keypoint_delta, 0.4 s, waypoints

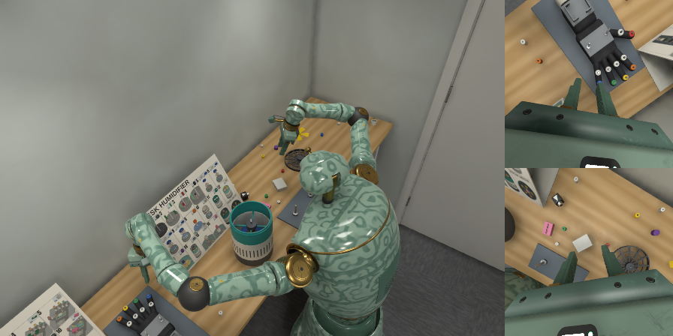R 69 1044 1201, -31 95 -3, -9 0 100, 46. L -402 1086 607, 2 94 -34, -100 -1 -8, 28. Base. Camera 1251, -4 69 72, 100 6 0

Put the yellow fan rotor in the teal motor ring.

R551545626481500522514499521 L500500500500500500500500500
